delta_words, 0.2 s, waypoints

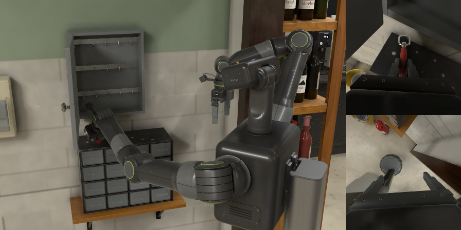R 194 573 1620, 0 100 0, 48 0 88, 110. L -319 681 1663, -27 68 68, 84 -19 51, 22. Camera 1962, 0 33 94, 100 0 0

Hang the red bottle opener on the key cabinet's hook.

R right 0 tipaway 0 L right 28 up 19 near 68 tipaway 13 cw 5 tipleft 1 close 21
